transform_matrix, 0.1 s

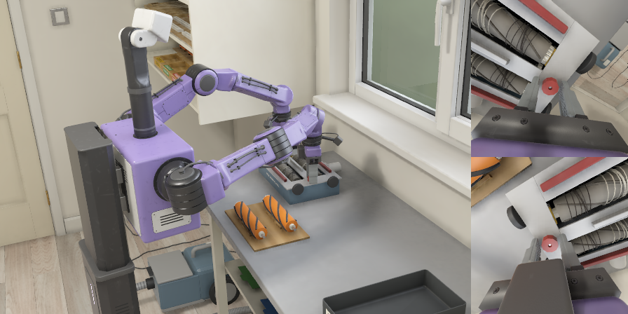R 610 27 76, 0 0 -100, 39 92 -1, 38. L 644 281 77, 0 0 -100, -25 97 0, 38. Base. Camera -382 -1545 964, 38 84 -40, 90 -44 -6
right matrix: -0.919 0.394 -0.001 0.610 0.394 0.919 -0.005 0.027 -0.001 -0.005 -1.000 0.076; gripper: 0.038
left matrix: -0.968 -0.250 0.002 0.644 -0.250 0.968 0.000 0.281 -0.001 -0.001 -1.000 0.077; gripper: 0.038
base: 0.000 0.000 0.000

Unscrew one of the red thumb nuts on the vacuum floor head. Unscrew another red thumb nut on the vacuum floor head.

right matrix: -0.505 0.863 -0.004 0.610 0.863 0.505 -0.003 0.027 -0.001 -0.005 -1.000 0.077
left matrix: -0.927 0.375 0.001 0.644 0.375 0.927 -0.001 0.281 -0.001 -0.001 -1.000 0.077
